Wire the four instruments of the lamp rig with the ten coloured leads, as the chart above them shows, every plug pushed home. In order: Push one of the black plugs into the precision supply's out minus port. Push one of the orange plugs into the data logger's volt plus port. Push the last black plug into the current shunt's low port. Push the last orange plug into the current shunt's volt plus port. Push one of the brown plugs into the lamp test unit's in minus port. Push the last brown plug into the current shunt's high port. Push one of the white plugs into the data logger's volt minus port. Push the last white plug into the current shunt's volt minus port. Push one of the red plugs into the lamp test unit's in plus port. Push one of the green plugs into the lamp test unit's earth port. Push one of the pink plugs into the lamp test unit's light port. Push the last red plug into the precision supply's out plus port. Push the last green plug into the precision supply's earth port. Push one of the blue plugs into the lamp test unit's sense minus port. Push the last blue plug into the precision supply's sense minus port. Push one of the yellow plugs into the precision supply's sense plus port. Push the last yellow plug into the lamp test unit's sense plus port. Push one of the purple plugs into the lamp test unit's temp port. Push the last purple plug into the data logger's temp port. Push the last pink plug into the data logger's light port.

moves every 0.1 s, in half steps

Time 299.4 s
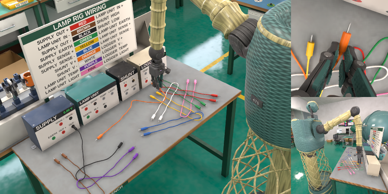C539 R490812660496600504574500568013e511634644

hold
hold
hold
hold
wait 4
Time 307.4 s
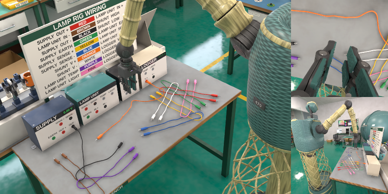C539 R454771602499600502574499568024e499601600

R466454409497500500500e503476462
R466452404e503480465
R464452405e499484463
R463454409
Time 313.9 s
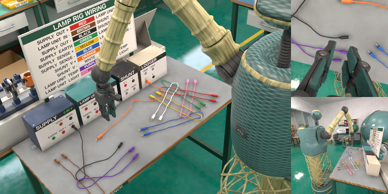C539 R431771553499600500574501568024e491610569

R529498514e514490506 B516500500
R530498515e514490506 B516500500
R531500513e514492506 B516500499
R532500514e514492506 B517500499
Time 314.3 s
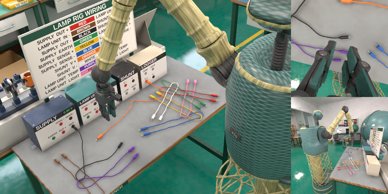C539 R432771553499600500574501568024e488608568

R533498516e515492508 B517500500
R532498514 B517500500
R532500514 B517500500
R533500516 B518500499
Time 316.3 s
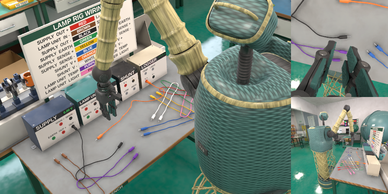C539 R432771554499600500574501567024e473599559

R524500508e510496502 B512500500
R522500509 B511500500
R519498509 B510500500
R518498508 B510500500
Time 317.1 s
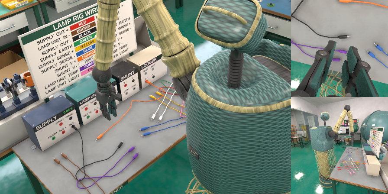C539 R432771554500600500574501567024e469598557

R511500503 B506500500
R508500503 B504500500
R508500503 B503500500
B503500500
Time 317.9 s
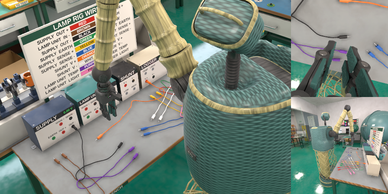C539 R432771554500600500574500567024e467598556

R491500487 B501500498
R495500491 B500500497
R499498496 B500500496
R500498497 B500500495
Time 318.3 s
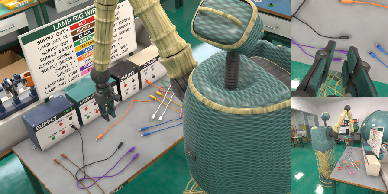C539 R431771553500600500574500567024e466598555

R496500493500498500500 B500500494
R495500488 B500500494
R495498488500498500500 B500500493
R495498488500498500500 B500500492
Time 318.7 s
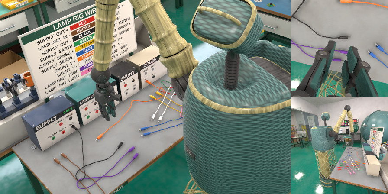C539 R431771553500600500574500567024e467598556

R495500488500496500500 B500500491
R492500486 B500500490
R489500483500496500500 B500500489
R491500481500496500500 B500500488
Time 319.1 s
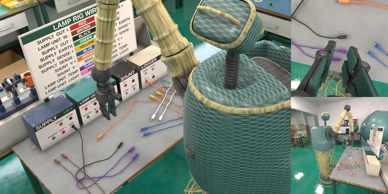C539 R432771554500600500575500567024e468598556

R490500480500496500500 B500500488
R488500478500496500500 B500500487
R487500477500494500500 B500500486
R487498477 B500500485
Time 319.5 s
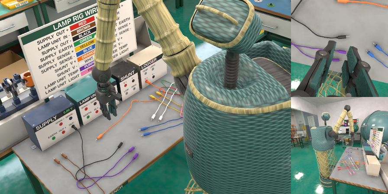C539 R432771555500600500575500566024e468598557

R485498475499494501500 B500500484
R486500473499494501500 B500500484
R484500471500494500500e490504493 B500500483
R483500470500494500500e489502491 B500500482
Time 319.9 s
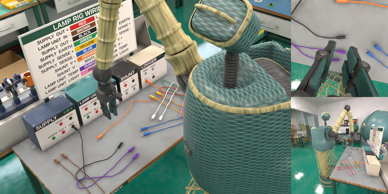C539 R433771556500600500575500566024e470599559

R483500470500494500500 B500500482
R482500468500494500500 B500500482
R482500465500492500500 B500500481
R480498467499492501500 B500500480
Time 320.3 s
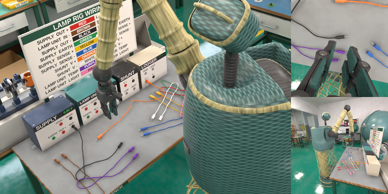C539 R433771556500600501576499565024e471599560

R480498467499492501500 B500500479
R479500465500492500500 B500500478
R479500462500492500500 B500500478
R476500459500492500500 B500500478
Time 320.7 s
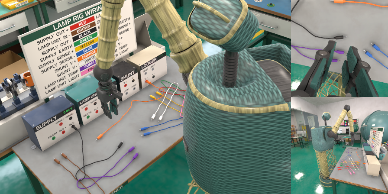C539 R434771557500600501576500565024e474600561

R476500459500492500500 B500500478
R478500461497490500500 B500500477
R476498459497490500500 B500500476
R476500459499492501500 B500500476
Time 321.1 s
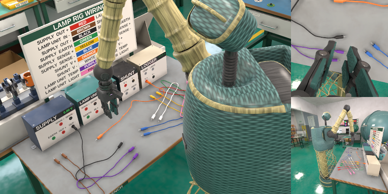C539 R434771558500600500576500565024e476601563

R476500457500492500500 B500500476
R475500455500490500500e484506482 B500500476
R472500455500490500500e484506485 B500500475
R474500456499490501500 B500500475
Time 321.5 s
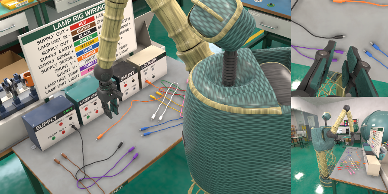C539 R434771558500600501576499565024e478602564

R474500456499490501500 B500500475
R474500454500490500500 B500500475
R474498454500490500500 B500500475
R474498454500490500500 B500500474
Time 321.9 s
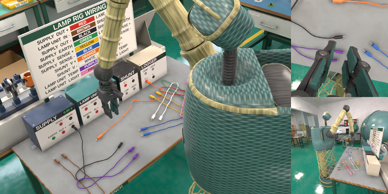C539 R434771558500600501576500565024e481602565

R475500455499490501500 B500500474
R472500455499490501500 B500500474
R471500453500490500500 B500500475
R472500452500490500500 B500500475
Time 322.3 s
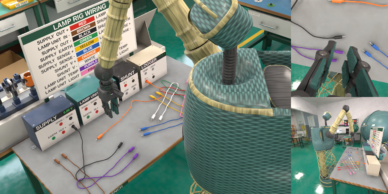C539 R434771558500600501576500564024e483604566

R472500452500490500500e482508487 B500500474
R472500455499490501500e483508491 B500500474
R474500456497490500500 B500500475
R474500454500490500500 B500500475
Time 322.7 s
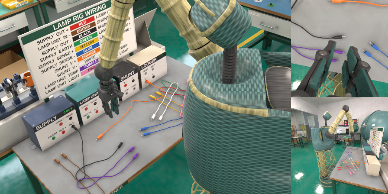C539 R435771559500600500577500564024e486605568

R472500452500490500500 B500500475
R472500452499490501500 B500500475
R474500456499490501500 B500500476
R474500456500490500500 B500500476
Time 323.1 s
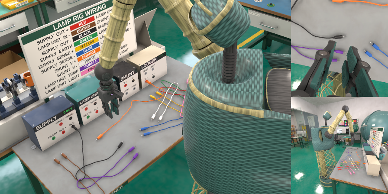C539 R435771558500600500576500564024e488606568

R472498455500490500500 B500500476
R472498455500490500500 B500500477
R474500456499490501500e482508489 B500500477
R475502458499492501500e483508491 B500500477
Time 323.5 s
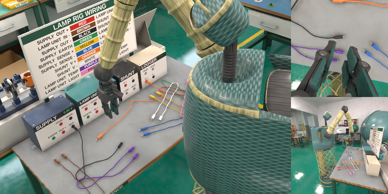C539 R434771558500600500576500565024e490608569

R476500459500492500500 B500500478
R476500459500490500500 B500500478
R475498458500490500500 B500500479
R478500461500492500500 B500500479
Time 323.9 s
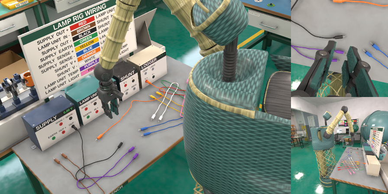C539 R434771558500600501576500565024e493609569

R478500461499492501500 B500500480
R478500461499492501500 B500500480
R477500464500492500500 B500500481
R479500465500492500500 B500500482
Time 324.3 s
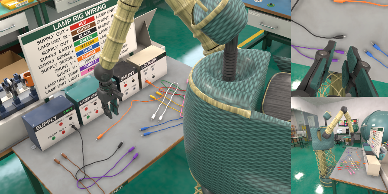C539 R434771557500600501576500565024e495610569

R479500465500492500500 B500500483
R480500467500492500500e489508494 B500500483
R482500468500494500500e489508497 B500500484
R483500470497494500500e488506492 B500500485
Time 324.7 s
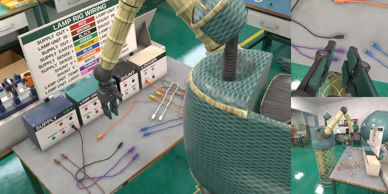C539 R434771557500600501576500565024e496612570

R483500470499494501500e488506487 B500500485
R483500470500494500500 B500500486
R484500474500494500500 B500500487
R484500477500494500500 B500500487
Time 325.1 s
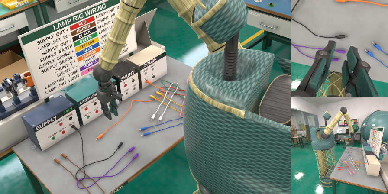C539 R433771556500600500576500565024e498613569

R485500475500494500500 B500500488
R485498475500494500500 B500500489
R487498477 B500500490
R490500480500496500500 B500500491
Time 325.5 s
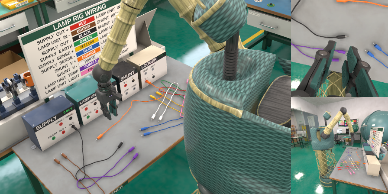C539 R433771556500600500575500566024e498614569

R489500483499496501500 B500500492
R489500483499496501500 B500500493
R491500484500496500500 B500500494
R492500486 B500500494
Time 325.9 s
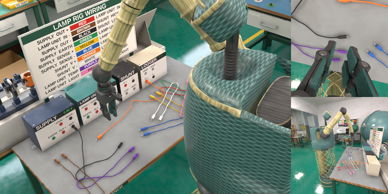C539 R432771555500600500575500567024e499614568

R493500487500498500500 B500500495
R495500491500498500500 B500500496
R495500491500498500500
R495500491 B500500498
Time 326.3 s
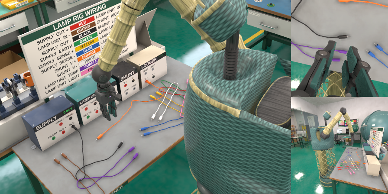C539 R432771554500600500575500567024e499615568

R496500493500498500500
hold
R499500496
hold
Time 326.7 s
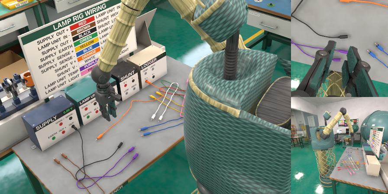C539 R432771553500600500574500567024e499615567

hold
R499498499
hold
R500500500
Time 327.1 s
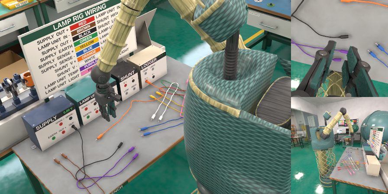C539 R431771553500600500574500567024e499615567

hold
hold
R501504499
R503522494500502500500
R505542490500506500500
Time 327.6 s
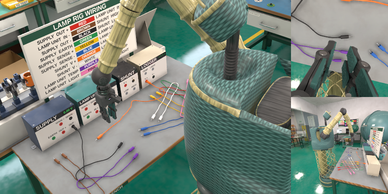C539 R432774552500600500575500566024e497616567

R506558489501526501500
R507558490501542501500
R506538492501530501500e475520485
Re497514530
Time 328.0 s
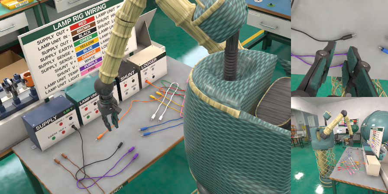C539 R433784550500600501587500549024e490621560

R503500503500502500500e506510551
Re508512556
R500500497e509516560
Re510520561
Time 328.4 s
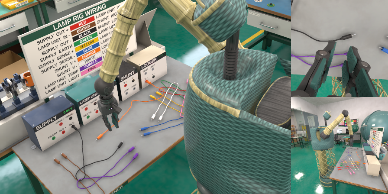C539 R433784550500600501587500549024e491624572

Re512522563
Re511526566
Re511530568
R500502497500500500506e511536571
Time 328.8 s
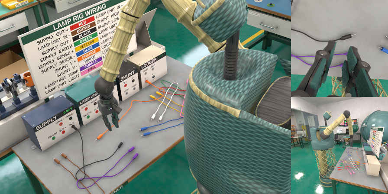C539 R433784551500600501587500549024e494629586

R502516496500520500500e496526531
R505538493501552501500e472508466
R505554487504570502500e452500422
R505558485504576502500e447502404
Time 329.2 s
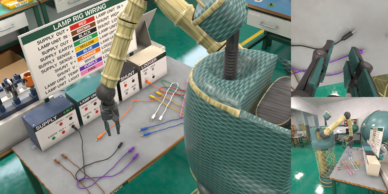C539 R434793549500600503599500512030e489632582

R506558486504576502500e447508404
R507558490503574500500e449518409
R507558490503562500500e455526422
R505556490503546500500e460532439
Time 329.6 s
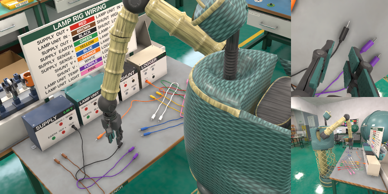C539 R435806547502600504593500463030e478636564

R503548492501528501500e468530459
R503536497
R501522499500502500500
hold
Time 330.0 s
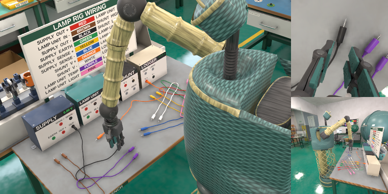C539 R436812546503600504589500455030e472642558

hold
hold
hold
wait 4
R497514503500498500500
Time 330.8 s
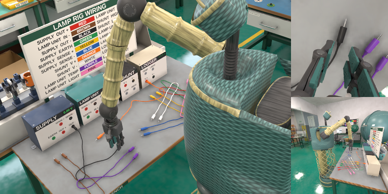C539 R436812546502600505589500455030e472642558

R494530508
R495536507
R499532501
R501520499
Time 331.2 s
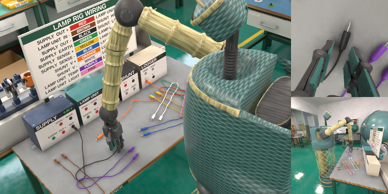C539 R435819547503600504590500456030e469648557

R503512500
hold
hold
R499500499501500501470
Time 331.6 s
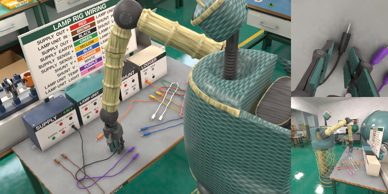C539 R435821547503600505590500456030e468649557

hold
hold
hold
R501500501
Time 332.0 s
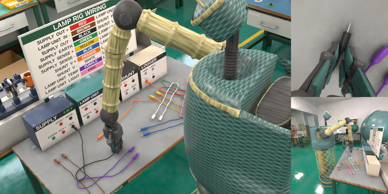C539 R435821547502600505590501456013e468649555

hold
hold
hold
R504480510500496500500
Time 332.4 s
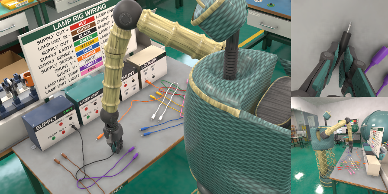C539 R435820547502600505590500456013e468649555

R509462524500492500500e528470542
R518458552499480499500e538468571
R526468579499466499500e542474587
R531478602499456499500e547480601
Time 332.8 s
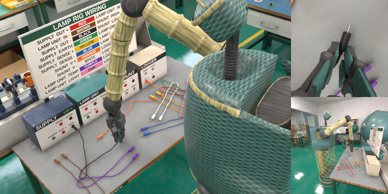C539 R439812560501600505596500474013e475642568

R538484612500452500500e553490611
R542488616501450499500e560494613
R542490616501448499500e565500612
R542494616501446499500e572504613
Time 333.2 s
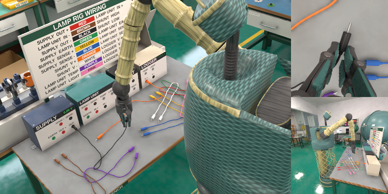C539 R448810586499600505599500512013e488641592

R541496615501446499500e580510614
R542496614501448501500e590514613
R543496615501448501500e600520612
R541498615501452499500e602524605
